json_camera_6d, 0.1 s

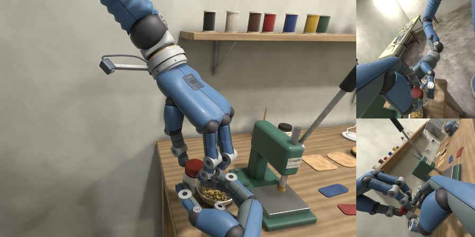R 47 159 506, -57 -33 75, 82 -17 55, 48, tips 26 35 198, 43 108 200, 10 110 200, -19 69 90. L 40 104 488, 3 89 45, -78 -26 58, 36, tips 27 -42 198, 41 -104 199, 11 -104 199, -19 -69 90. Camera 480, 2 -92 -40
{"right": {"position": [0.047, 0.159, 0.506], "rotation": [0.049, -0.928, -0.370, 0.819, -0.174, 0.547], "gripper": 0.048, "thumb": [0.026, 0.035, 0.198], "index": [0.043, 0.108, 0.200], "middle": [0.010, 0.110, 0.200], "ring": [-0.019, 0.069, 0.090]}, "left": {"position": [0.040, 0.104, 0.488], "rotation": [-0.631, 0.369, -0.682, -0.775, -0.262, 0.575], "gripper": 0.036, "thumb": [0.027, -0.042, 0.198], "index": [0.041, -0.104, 0.199], "middle": [0.011, -0.104, 0.199], "ring": [-0.019, -0.069, 0.090]}}

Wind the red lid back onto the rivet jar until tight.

{"right": {"position": [0.048, 0.159, 0.507], "rotation": [0.039, -0.933, -0.359, 0.726, -0.220, 0.652], "gripper": 0.033, "thumb": [0.029, 0.068, 0.190], "index": [0.040, 0.092, 0.196], "middle": [0.010, 0.095, 0.194], "ring": [-0.019, 0.069, 0.090]}, "left": {"position": [0.039, 0.105, 0.488], "rotation": [-0.873, 0.240, -0.425, -0.486, -0.358, 0.797], "gripper": 0.021, "thumb": [0.030, -0.073, 0.189], "index": [0.039, -0.088, 0.195], "middle": [0.010, -0.090, 0.194], "ring": [-0.019, -0.069, 0.090]}}
